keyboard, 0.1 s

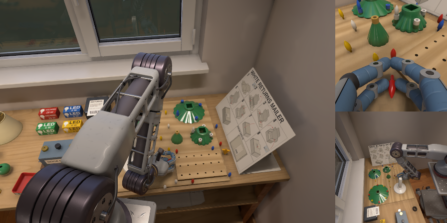R -10 856 529, 44 55 71, 85 0 -52, 0, tips 18 -7 147, 18 6 147, -18 13 147, -18 -11 147. Base. Camera 908, -1 73 69, 100 2 0

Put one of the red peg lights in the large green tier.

> d1 r7 w3 k2 j2
